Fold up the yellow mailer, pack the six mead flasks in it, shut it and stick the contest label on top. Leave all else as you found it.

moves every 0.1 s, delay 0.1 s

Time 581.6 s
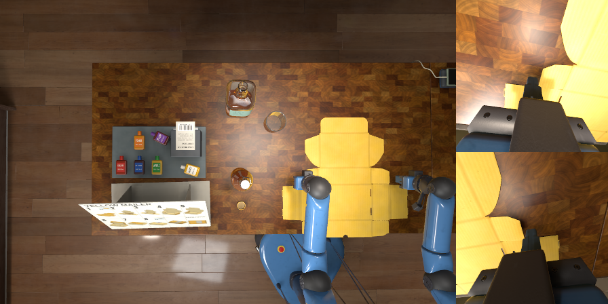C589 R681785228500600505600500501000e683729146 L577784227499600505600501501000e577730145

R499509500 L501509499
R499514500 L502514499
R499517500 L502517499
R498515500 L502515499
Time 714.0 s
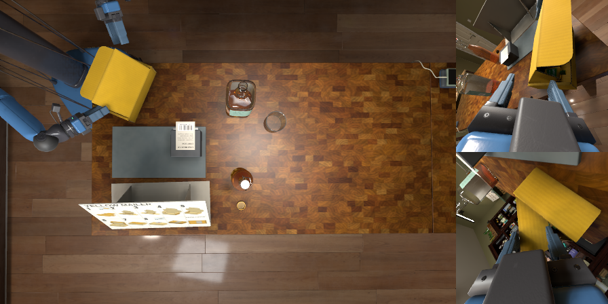C589 R383764296572538558440576525056e277743311 L402748353522554419436571529070e314743411

L479473493522483501500
L484492483520484501500
L487504476518486501500
L487507470516488500500
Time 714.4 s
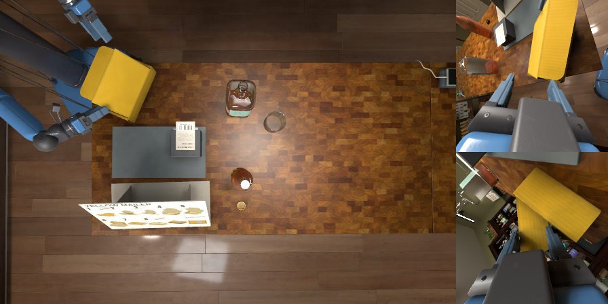C589 R383764296572538558440576525056e277743311 L393736349539577449426559533070e319743411

L484510461512491500500
L484514460507494500500
L487518468
L491515479
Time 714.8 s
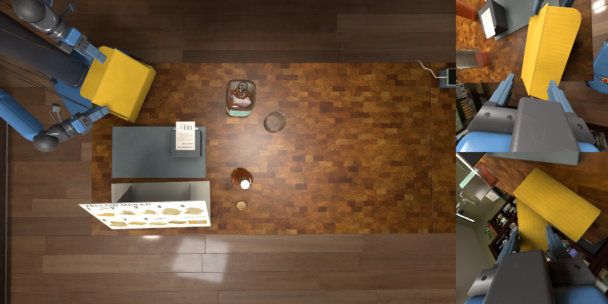C589 R383764296572538558440576525056e277743311 L387741333545584470421553532070e326743402

L496507491500501501500
L499502499
hold
hold
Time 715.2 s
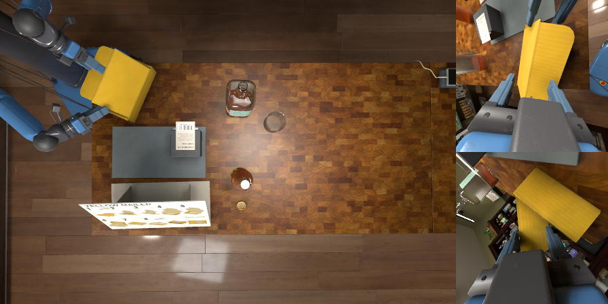C589 R383764296572538558440576525056e277743311 L384745328544585471421552532070e326742400

hold
L501506500
R499500499 L502512500
R495497487 L502513500
